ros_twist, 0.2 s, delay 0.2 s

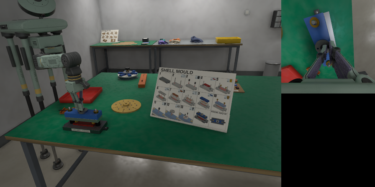R 845 -292 137, 0 0 -100, 9 -100 0, 6. Base. Camera 1608 -820 552, -53 76 -38, 83 56 -5

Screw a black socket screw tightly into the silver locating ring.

twist: {linear: {x: -0.003, y: -0.004, z: 0.000}, angular: {x: 0.01, y: 0.02, z: 2.11}}
gripper: {position: 0.008}
cmd_vel: {linear: {x: 0.000, y: 0.000}, angular: {z: 0.00}}
